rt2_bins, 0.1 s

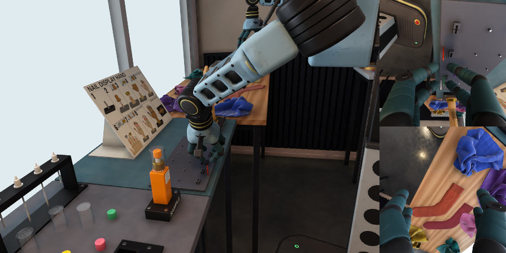R 462 -401 1118, 0 0 -100, 67 74 0, 112, tips 19 -66 131, 19 66 131, -19 66 131, -19 -66 131. L 324 345 911, 15 -45 -88, 95 31 0, 13, tips 18 14 131, 19 -15 131, -19 -14 131, -19 14 131. Base. Camera -27 976 1275, 51 -78 -36, -85 -52 -7

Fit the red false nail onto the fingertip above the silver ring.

0 128 128 128 128 128 128 0 128 128 128 128 128 128 128 128 128 128 128 128 128 128 125 128 128 128 226 128 128 128 128 128 128 128 128 128 128 128 128 128 128 128
